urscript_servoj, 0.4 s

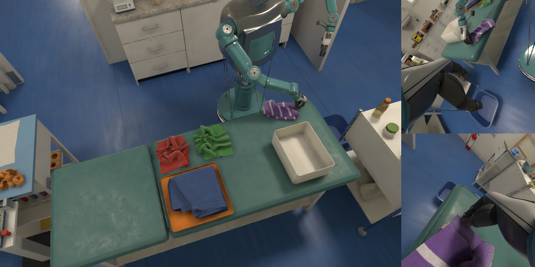R joints 63 -3 -86 49 69 -43 -19, 499 86 714, -4 -11 -99, 35 93 -12, 0, tips 13 49 124, 22 47 124, 3 45 124. L joints 43 114 -79 121 138 -23 -77, 275 448 873, -3 4 -100, -73 68 5, 70, tips 15 -5 124, 21 -89 125, 4 -89 125. Torso joints 290. Base. Camera 1273 -981 2253, -50 21 -84, 48 88 -7
servoj([1.1056, -0.0577, -1.5000, 0.8481, 1.2055, -0.7545, -0.3301]) # right
rq_move(255) # right
set_thumb([0.013, 0.049, 0.124]) # right
set_index([0.022, 0.047, 0.124]) # right
set_middle([0.003, 0.045, 0.124]) # right
servoj([0.7493, 1.9934, -1.3799, 2.1047, 2.4135, -0.4061, -1.3434]) # left
rq_move(70) # left
set_thumb([0.015, -0.005, 0.124]) # left
set_index([0.021, -0.089, 0.125]) # left
set_middle([0.004, -0.089, 0.125]) # left
set_torso([0.290])
set_base([0.000, 0.000, 0.0000])

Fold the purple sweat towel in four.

servoj([1.1082, -0.0523, -1.5010, 0.8645, 1.1982, -0.7572, -0.3163]) # right
set_thumb([0.019, 0.078, 0.108]) # right
set_index([0.018, 0.026, 0.113]) # right
set_middle([0.006, 0.035, 0.119]) # right
rq_move(69) # left
set_thumb([0.015, -0.004, 0.124]) # left
set_middle([0.004, -0.090, 0.125]) # left
set_base([0.000, 0.000, -0.0002])
